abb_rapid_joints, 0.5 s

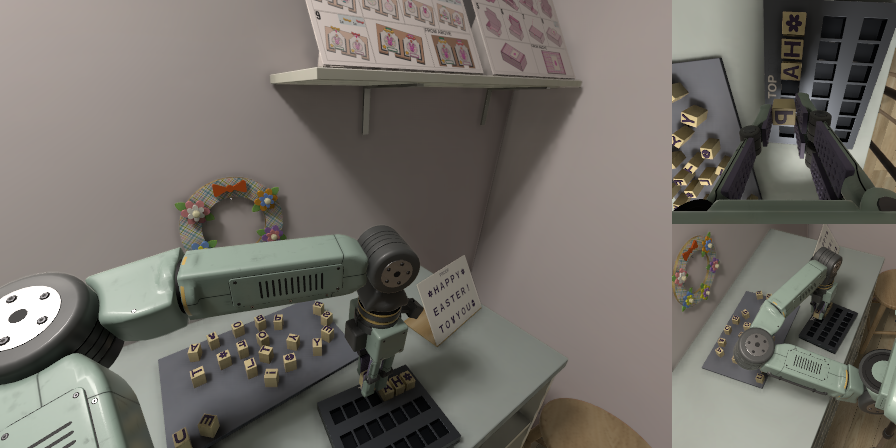R joints -19 110 76 124 69 91 -12, 495 -275 88, 7 0 -100, -99 8 -7, 23. Torso joints 617. Base. Camera 235 -49 531, 78 -47 -41, -52 -85 0
MoveAbsJ [-19.4,110.4,75.7,124.0,69.3,91.0,-12.4], vmax, fine, tool0;
g_MoveTo 23.4;
Set_torso [617.2];
Set_base [0.0,0.0,0.0];

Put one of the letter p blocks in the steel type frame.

MoveAbsJ [-16.8,109.9,77.4,123.9,70.6,89.9,-12.1], vmax, fine, tool0;
g_MoveTo 0.0;
